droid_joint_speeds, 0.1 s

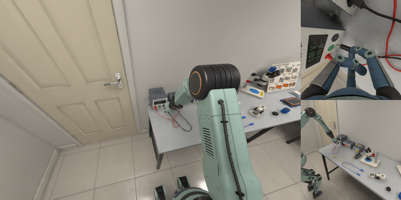R joints 9 36 107 101 5 73, 573 -75 821, 49 -1 -87, -87 1 -49, 11, tips 0 27 97, 7 2 146, -4 5 145. Torso joints 247. Base. Camera 55 191 1498, 70 -16 -70, -22 -98 0

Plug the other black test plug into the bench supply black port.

[0.12, 0.04, -0.07, -0.49, 0.07, 0.39, 0.95, 0.000, 0.000, 0.000, 0.000, 0.000, 0.000, 0.000, 0.000, 0.000, 0.000, 0.002, 0.058, 0.00]
